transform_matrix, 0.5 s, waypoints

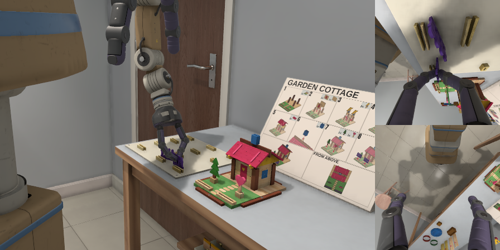R 346 -50 386, 0 0 -100, 0 100 0, 126, tips 0 -74 146, 0 74 147. L 169 496 33, 41 -33 -85, 63 78 0, 0, tips 0 7 145, 0 -7 146. Base. Camera 536 -445 417, -32 91 -28, 94 34 3
right matrix: -1.000 0.000 -0.002 0.346 0.000 1.000 -0.003 -0.050 0.002 -0.003 -1.000 0.386; gripper: 0.126; thumb: 0.000 -0.074 0.146; index: 0.000 0.074 0.147
left matrix: -0.663 0.625 0.412 0.169 0.531 0.781 -0.329 0.496 -0.527 0.001 -0.850 0.033; gripper: 0.000; thumb: 0.000 0.007 0.145; index: 0.000 -0.007 0.146
base: 0.000 0.000 0.000

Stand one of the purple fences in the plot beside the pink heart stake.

left matrix: -0.687 0.606 0.400 0.313 0.498 0.794 -0.349 0.381 -0.529 -0.041 -0.848 0.075; thumb: 0.000 -0.018 0.129; index: 0.000 0.031 0.119
